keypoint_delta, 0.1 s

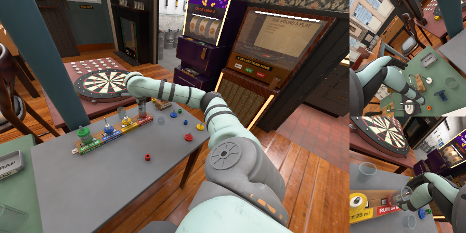R -123 417 525, 0 100 1, 1 -1 100, 35, tips 13 16 104, 17 63 105, 3 63 105. L -483 232 28, 0 100 0, 79 0 -61, 81, tips 13 10 103, 18 -89 104, 3 -90 105. Base. Head -52 37. Camera 516, 7 66 74, 99 -11 0

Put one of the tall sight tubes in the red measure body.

R500501500500500496500500505t500497500i500503500m500502500 L500500500
